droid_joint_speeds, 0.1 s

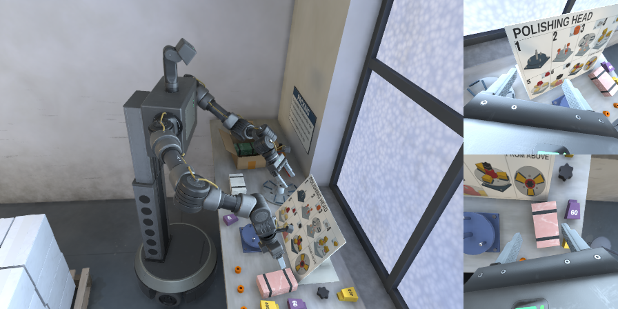R joints 94 65 -114 84 -50 0 -98, 575 -541 162, 35 5 -93, 44 -89 12, 79. L joints 56 -12 -48 75 -53 -73 -94, 630 -156 247, 64 -30 -71, -41 -91 2, 92. Torso joints 840. Base. Camera 423 -1330 1186, -5 82 -57, 100 9 4

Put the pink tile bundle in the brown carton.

[-0.59, -0.27, 0.04, -0.78, 0.49, 0.52, 0.03, 0.00, 0.00, 0.01, 0.01, 0.00, 0.00, 0.01, 0.00, 0.16, 0.000, 0.000, 0.000, 0.00]
